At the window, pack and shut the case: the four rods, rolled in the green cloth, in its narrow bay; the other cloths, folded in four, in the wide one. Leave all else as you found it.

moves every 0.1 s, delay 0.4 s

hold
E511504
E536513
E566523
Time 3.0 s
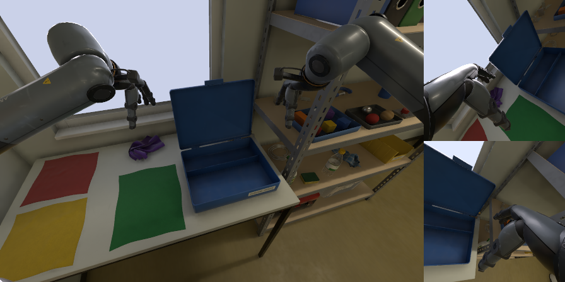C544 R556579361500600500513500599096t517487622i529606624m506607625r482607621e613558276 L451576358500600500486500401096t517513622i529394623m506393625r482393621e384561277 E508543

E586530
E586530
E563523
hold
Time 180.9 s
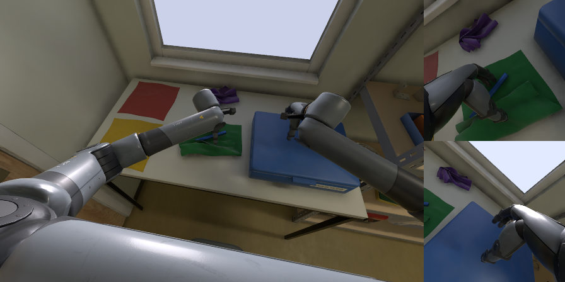C557 R571630348500600500518500598075t517501624i528592625m506593625r483593621e618585249 L506661363510592463501463407076t517499624i528407625m506407624r483407621e432601298 E510556

L499500495
L500500494
L500500494
L499500495
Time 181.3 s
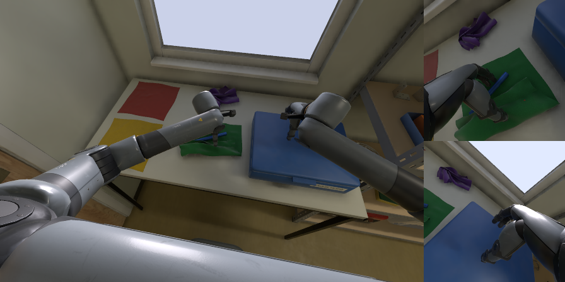C557 R571630348500600500518500598075t517501624i528592625m506593625r483593621e618585249 L506661361510592463501463407076t517499624i528407625m506407624r483407621e431602297 E510556

L499500495
L500500495
L500500494
L500500494
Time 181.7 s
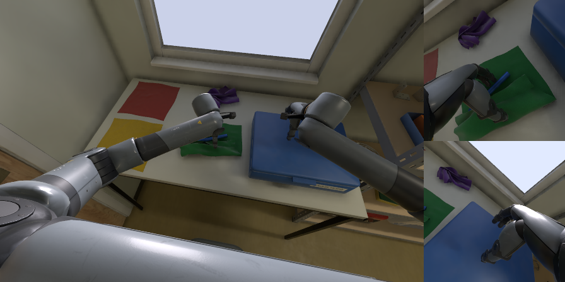C557 R571630348500600500518500598075t517501624i528592625m506593625r483593621e618585249 L506661358510592463501463407076t517499624i528407625m506407624r483407621e430603295 E510556

L500500495
L500500496
L500500497
L500500498
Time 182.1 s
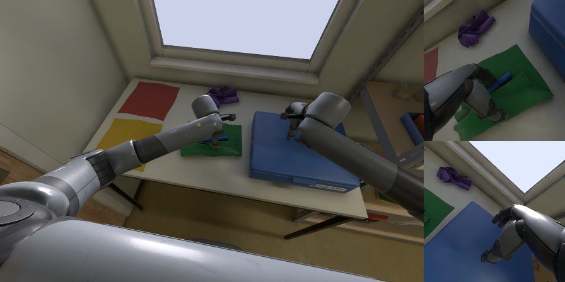C557 R571630348500600500518500598075t517501624i528592625m506593625r483593621e618585249 L505661356510592463501463407076t517499624i528407625m506407624r483407621e429603294 E510556

hold
L500500499
hold
hold
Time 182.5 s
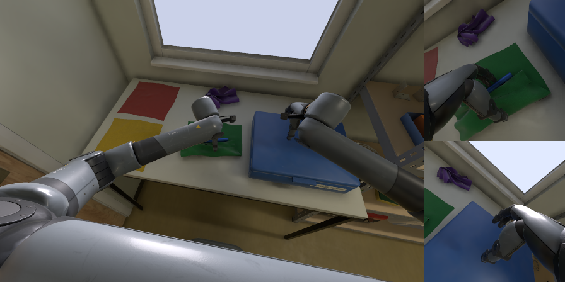C557 R571630348500600500518500598075t517501624i528592625m506593625r483593621e618585249 L505661354510592463501463407076t517499624i528407625m506407624r483407621e428604293 E510556

hold
hold
hold
hold
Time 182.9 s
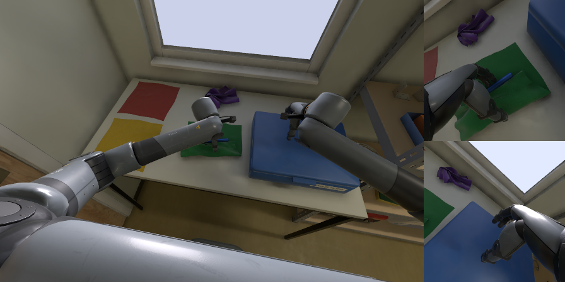C557 R571630348500600500518500598075t517501624i528592625m506593625r483593621e618585249 L505661354510592463501463407076t517499624i528407625m506407624r483407621e428604293 E510556

hold
hold
L500496502
L500491504
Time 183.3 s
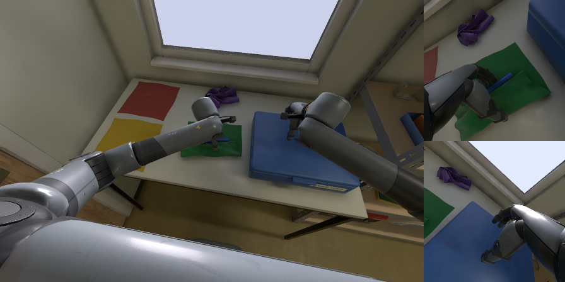C557 R571630348500600500518500598075t517501624i528592625m506593625r483593621e618585249 L505661354510592463501463407076t517499624i528407625m506407624r483407621e428604293 E510556

L497486504501501500500
L491483502501502500500
L482485499502506502500
L475489496504509503500
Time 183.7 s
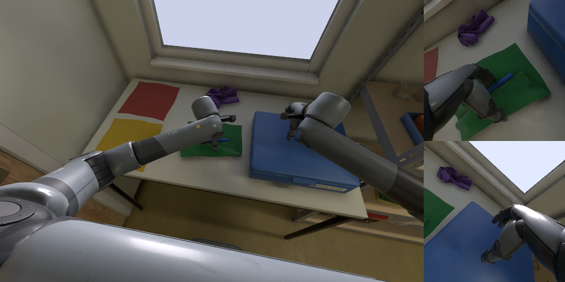C557 R571630348500600500518500598075t517501624i528592625m506593625r483593621e618585249 L505660355510592463501463407076t517499624i528407625m506407624r483407621e428604294 E510556

L471493494504511503500
L471496493504510503500e471490492
L471498492503509503500
L471500491502508502500
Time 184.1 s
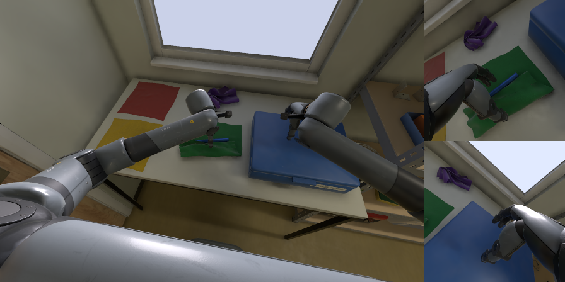C557 R571630348500600500518500598075t517501624i528592625m506593625r483593621e618585249 L500654355506594465496465406076t517499624i528407625m506407624r483407621e424602294 E510556

L471501491503508501500
L471501490503507501500
L471502489502506501500
L472503489502505501500
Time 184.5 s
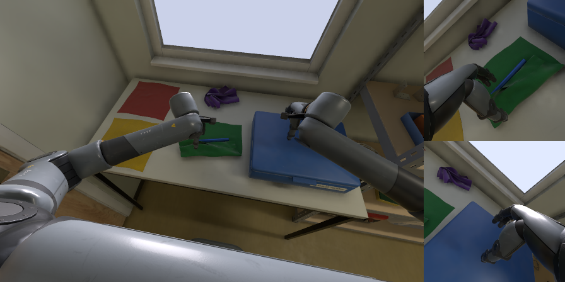C557 R571630348500600500518500598075t517501624i528592625m506593625r483593621e618585249 L487652352498596470484471406076t517499624i528407625m506407624r483407621e412598290 E510556

L474504489501504500500
L478504490501504500500
L484503493
L489503495500501500500
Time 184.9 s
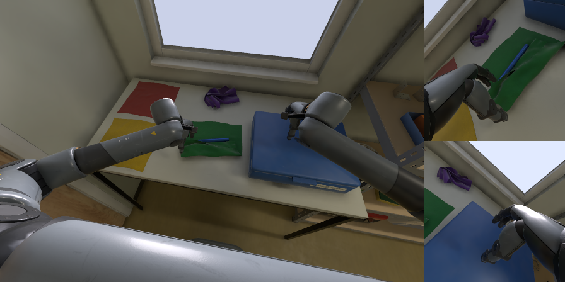C557 R571630348500600500518500598075t517501624i528592625m506593625r483593621e618585249 L475653348494597475475474407076t517499624i528407625m506407624r483407621e401594282 E510556

L495502497
hold
hold
R494500500502500500500i500498500m500497500r500497500
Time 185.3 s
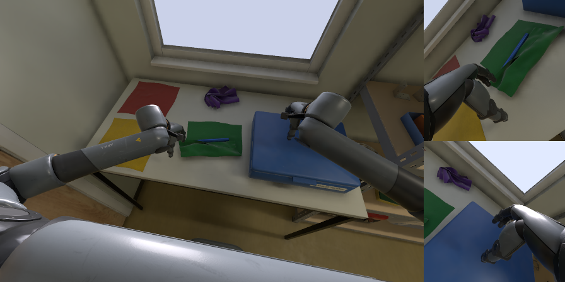C557 R571630348500600500518500598075t517501624i528592625m506593625r483593621e619585249 L466654345493597477470476408076t517499624i528407625m506407624r483407621e393589276 E510556

R487500500503499500500t500506500i500496500m500495500r500495500
R479502500504498499500t500509500r500495500
R473503500506498499500i500496500m500495500r500495500e491509506
R467506501507498499500t500502500i500496500m500495500r500495500
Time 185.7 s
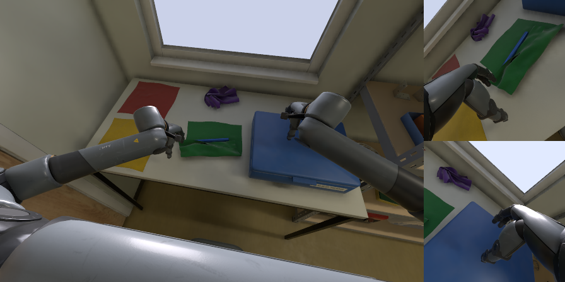C557 R571630348500600500518500598075t517501624i528592625m506593625r483593621e618585249 L465655344493597477470476408076t517499624i528407625m506407624r483407621e392589275 E510556

R463509501508497499500t500501500i500496500
R462512501508497499500i500499500m500499500
R462513501508497499500t501510499i500495500m500498499
R463515502508497499500t500501500i500499500m500500499
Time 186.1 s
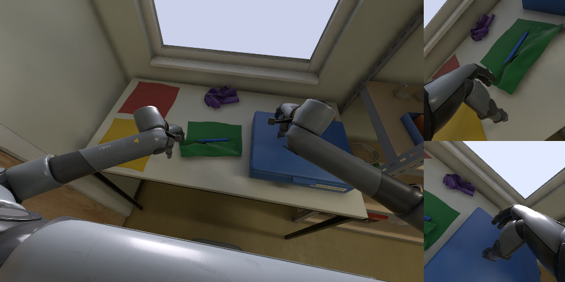C557 R561631349501600508516492598062t517509624i527588625m506587625r484587621e616588250 L465655344493597477470476408076t517499624i528407625m506407624r483407621e392589275 E510556

R464517502508496499500t500505500i500495500m500497500e481516507
R466519502507496500500t500496500i500501500m500501501e482514506
R468521503507496500500e480514505
R470526503506497500500e479515503
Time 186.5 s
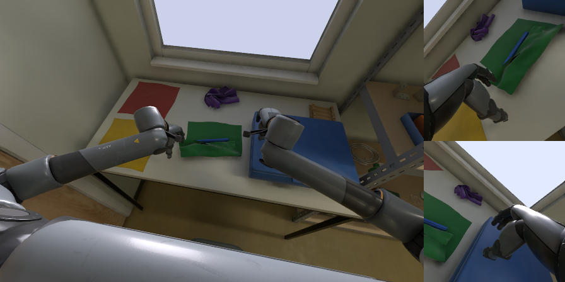C557 R547635350502598518512482598057t517510624i527585625m506584625r484584621e608597253 L465655344493597477470476408076t517499624i528407625m506407624r483407621e392589275 E510556

R475529502505497500500e480514501
R484530501504498500500e485511499
R493528501
R499523500
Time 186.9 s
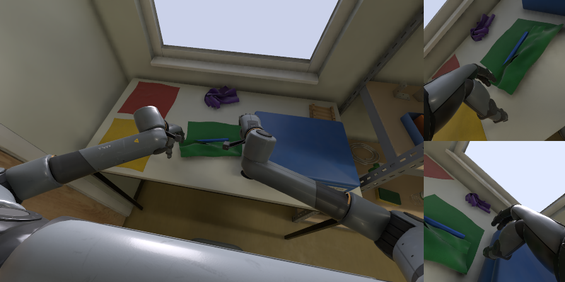C557 R530645352502595530506470595056t517511624i527583625m506584625r484584621e599603256 L465655344493597477470476408076t517499624i528407625m506407624r483407621e392589275 E510556

R500516499
R500508499
R500502500
hold
